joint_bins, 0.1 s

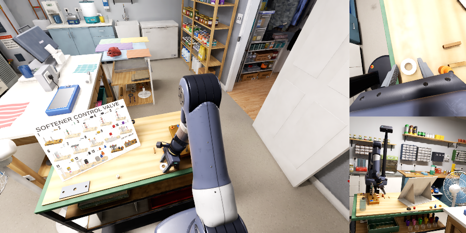R joints 2 49 106 48 39 42, 422 90 30, -3 47 -88, 100 6 0, 53. Torso joints 578. Base. Camera 22 132 759, 71 -19 -68, -25 -97 0

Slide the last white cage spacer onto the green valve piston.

128 128 128 128 128 128 42 128 128 128 128
